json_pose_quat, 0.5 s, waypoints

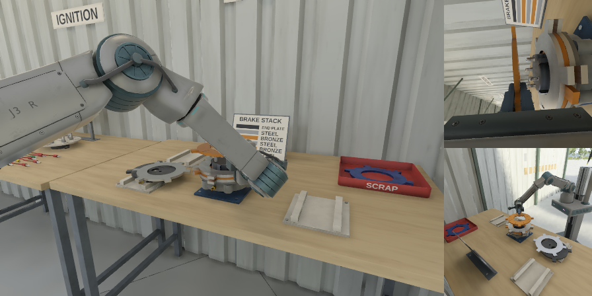R 734 260 151, 28 96 -2, 0 -2 -100, 8. Base. Camera 287 -326 370, 56 79 -27, 81 -58 -2
{"arm": {"position": [0.734, 0.260, 0.151], "rotation": [0.694, -0.706, 0.100, -0.102], "gripper": 0.008}, "base": [0.000, 0.000, 0.000]}

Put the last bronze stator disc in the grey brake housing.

{"arm": {"position": [0.739, 0.254, 0.145], "rotation": [0.711, -0.689, 0.093, -0.100], "gripper": 0.000}}
